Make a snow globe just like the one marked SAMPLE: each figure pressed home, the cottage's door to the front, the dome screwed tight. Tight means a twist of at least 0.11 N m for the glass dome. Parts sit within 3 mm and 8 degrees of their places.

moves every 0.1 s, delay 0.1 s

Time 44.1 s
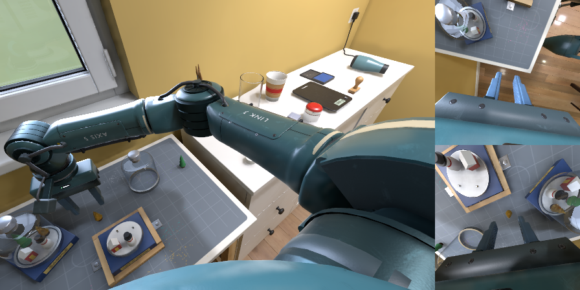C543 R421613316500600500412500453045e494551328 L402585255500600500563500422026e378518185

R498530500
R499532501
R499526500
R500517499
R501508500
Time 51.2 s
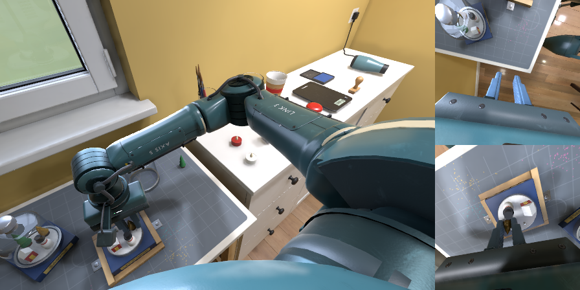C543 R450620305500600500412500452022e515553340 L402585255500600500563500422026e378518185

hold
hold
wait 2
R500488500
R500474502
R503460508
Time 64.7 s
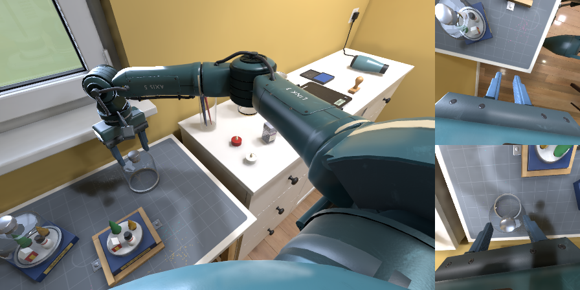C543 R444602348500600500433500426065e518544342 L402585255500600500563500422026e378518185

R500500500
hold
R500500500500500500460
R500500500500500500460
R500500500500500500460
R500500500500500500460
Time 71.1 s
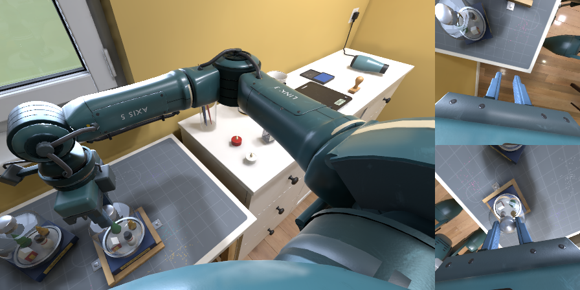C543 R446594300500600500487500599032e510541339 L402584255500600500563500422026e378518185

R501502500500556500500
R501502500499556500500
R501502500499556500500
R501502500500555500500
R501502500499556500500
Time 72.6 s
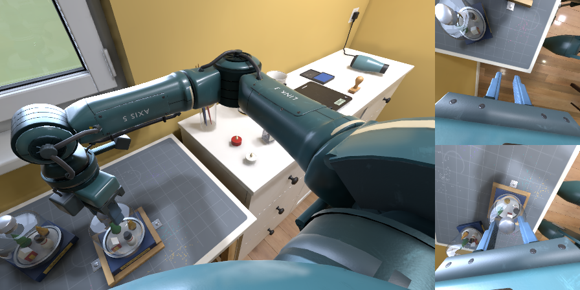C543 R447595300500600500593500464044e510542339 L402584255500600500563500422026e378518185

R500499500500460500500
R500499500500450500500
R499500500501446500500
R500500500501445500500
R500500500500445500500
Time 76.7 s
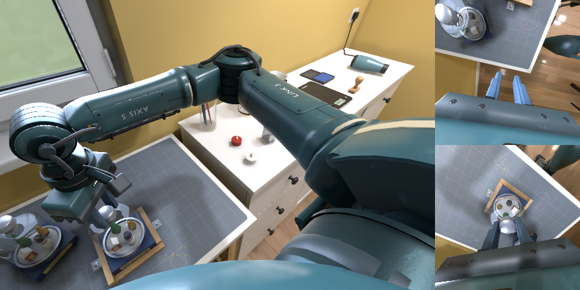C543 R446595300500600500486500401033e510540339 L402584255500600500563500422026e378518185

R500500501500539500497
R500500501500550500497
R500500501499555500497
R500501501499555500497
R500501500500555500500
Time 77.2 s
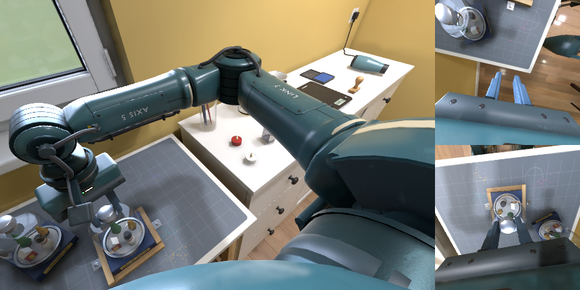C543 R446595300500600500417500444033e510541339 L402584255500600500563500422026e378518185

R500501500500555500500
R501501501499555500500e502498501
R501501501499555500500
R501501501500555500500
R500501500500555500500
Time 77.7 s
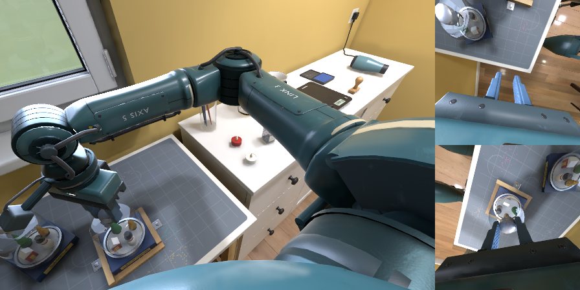C543 R446595300500600500409500542033e510541339 L402585255500600500563500422026e378518185

R500501500500555500500
R500501500500555500500
R501501500500555500500
R501501500500555500500
R501502500500555500500
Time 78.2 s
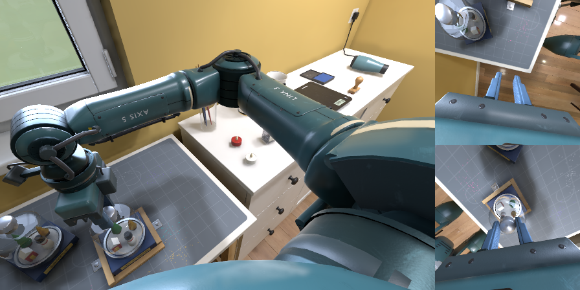C543 R446595300500600500490500600033e510542339 L402585255500600500563500422026e378518185

R501502500500555500500
R501502500499555500500e500498500
R501502500499554500500
R501502500499554500500
R501502500499555500500
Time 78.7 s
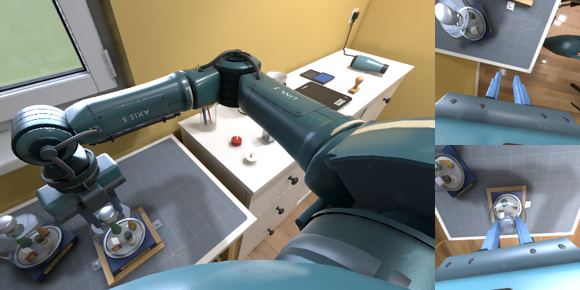C543 R446596300500600500580500560033e510542339 L402585255500600500563500422026e378518185

R501502500499555500500
R500502500499554500500
R501502500500546500500
R501501500500534500497
R501501500499519500500
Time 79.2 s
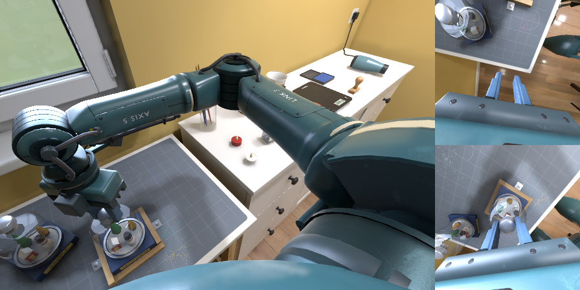C543 R446596300500600501596500472033e510543339 L402585255500600500563500422026e378518185

hold
R501501500500502500500
hold
hold
hold
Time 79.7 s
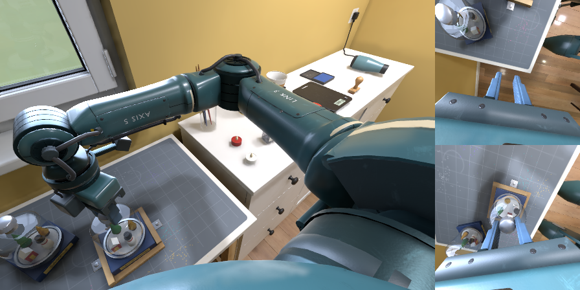C543 R446596300499600500592500461032e510543339 L402585255500600500563500422026e378518185

R501501500500500500533
hold
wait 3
R500501500
hold
hold
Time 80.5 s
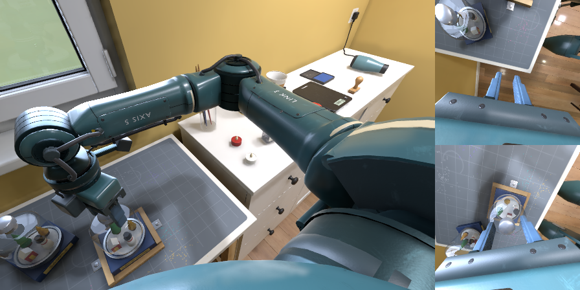C543 R447596300500600500592500461063e510544339 L402585255500600500563500422026e378518185

hold
hold
R500494500
R500484500
R504473500
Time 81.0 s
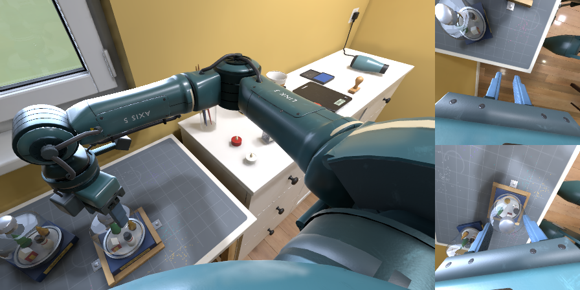C543 R447593300500600500592500461065e510542339 L402585255500600500563500422026e378518185

R511466500
R523468501
R537479502
R545488502
R547491501
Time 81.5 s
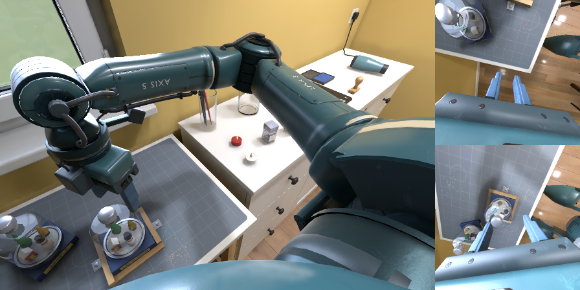C543 R461580300499600500592501461065e522536344 L402585255500600500563500422026e378518185

R540493501
R529495501
R517498501
hold
R501500500
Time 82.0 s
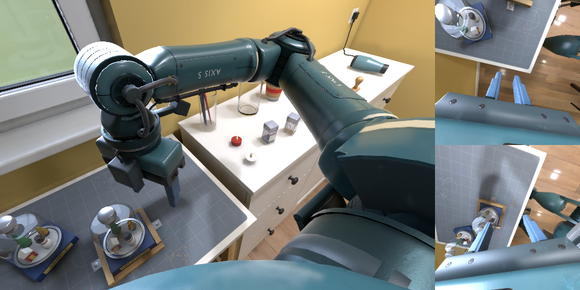C543 R475577301499600500592501461065e533535346 L402585255500600500563500422026e378518185

hold
hold
hold
hold
hold
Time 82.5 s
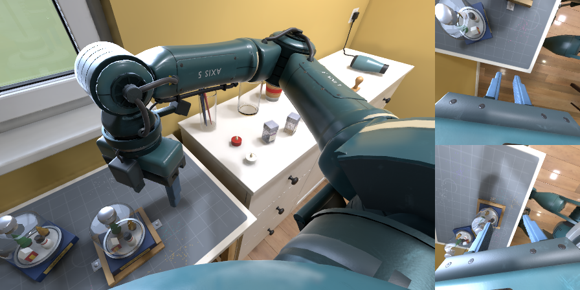C543 R475577301500600500592500461065e533535346 L402585255500600500563500422026e378518185

hold
hold
hold
hold
hold
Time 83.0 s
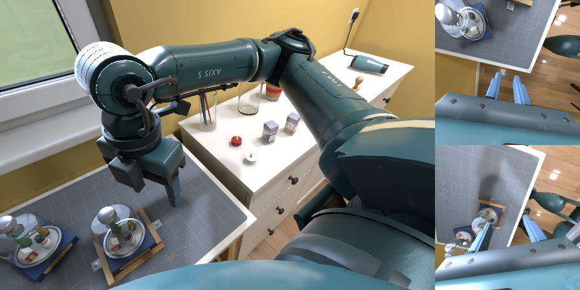C543 R475577301500600500592500461065e533535346 L402585255500600500563500422026e378518185

done
